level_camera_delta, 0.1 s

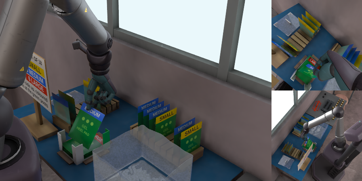R -145 565 926, -41 83 -37, 51 54 66, 0, tips 15 38 123, 16 54 124, 7 45 64, -10 42 57, -22 42 52. Base. Camera 707, 0 48 88, 100 -1 0

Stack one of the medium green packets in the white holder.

R492504492500500500500t500504499i501496499m500500500r500500500l500500500 B500500500
